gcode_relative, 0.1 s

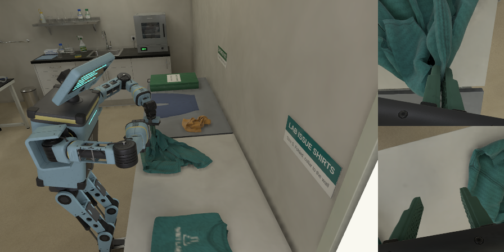R 367 -46 197, 0 -2 -100, -1 100 -2, 55. L 404 308 146, 0 0 -100, -97 26 0, 4. Base. Camera 554 -1188 1042, 6 86 -50, 100 -9 -3

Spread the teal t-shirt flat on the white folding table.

T1 G91 G1 X1.4 Y16.2 Z-12.8 A0.0 B0.0 C0.0 S49.0
T2 G91 G1 X0.0 Y0.0 Z0.0 A0.0 B0.0 C0.0 S3.1
